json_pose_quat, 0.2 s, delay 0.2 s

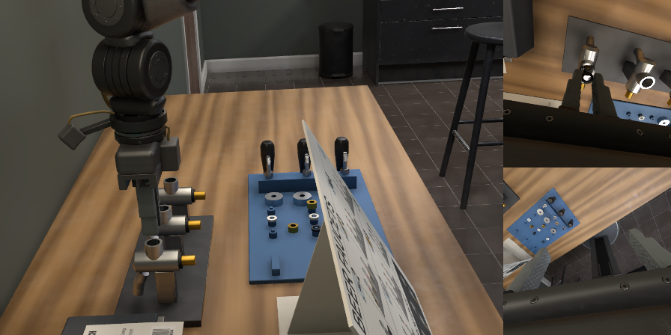R 456 20 511, 0 0 -100, 0 -100 0, 110. L 496 610 136, 0 0 -100, 36 -93 0, 16. Camera 67 1291 552, 35 -85 -40, -93 -36 -5
{"right": {"position": [0.456, 0.020, 0.511], "rotation": [0.000, 1.000, 0.000, 0.000], "gripper": 0.110}, "left": {"position": [0.496, 0.610, 0.136], "rotation": [0.002, 0.984, 0.181, 0.000], "gripper": 0.016}}

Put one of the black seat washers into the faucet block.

{"left": {"position": [0.496, 0.610, 0.133], "rotation": [0.002, 0.983, 0.181, 0.001], "gripper": 0.010}}
